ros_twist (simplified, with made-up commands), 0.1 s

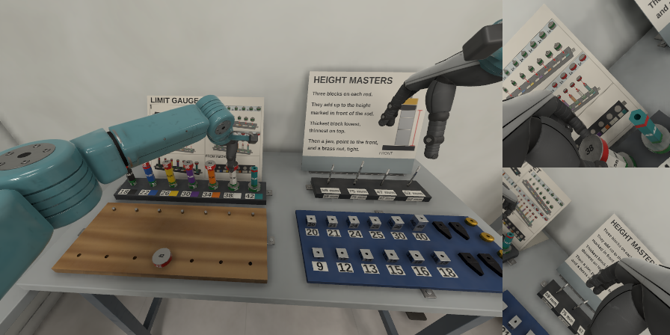R 481 -291 302, 0 0 -100, 100 0 0, 96, tips 15 -12 123, 21 106 124, 4 106 125. L 688 31 103, 0 0 -100, -100 10 0, 20, tips 15 -22 124, 15 -69 125, 7 -45 63. Base. Camera 175 -4 462, 81 -4 -59, -5 -100 0

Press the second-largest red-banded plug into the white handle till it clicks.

right_twist: {linear: {x: 0.000, y: 0.000, z: 0.000}, angular: {x: 0.00, y: 0.00, z: 0.00}}
right_gripper: {position: 0.096}
right_thumb: {thumb_x: 0.000, thumb_y: 0.000, thumb_z: 0.000}
right_index: {index_x: 0.000, index_y: 0.000, index_z: 0.000}
right_middle: {middle_x: 0.000, middle_y: 0.000, middle_z: 0.000}
left_twist: {linear: {x: 0.001, y: -0.004, z: 0.017}, angular: {x: 0.00, y: 0.00, z: 0.00}}
left_gripper: {position: 0.004}
left_thumb: {thumb_x: 0.000, thumb_y: 0.000, thumb_z: 0.000}
left_index: {index_x: 0.000, index_y: 0.000, index_z: 0.000}
left_middle: {middle_x: 0.000, middle_y: 0.000, middle_z: 0.000}
cmd_vel: {linear: {x: 0.000, y: 0.000}, angular: {z: 0.00}}
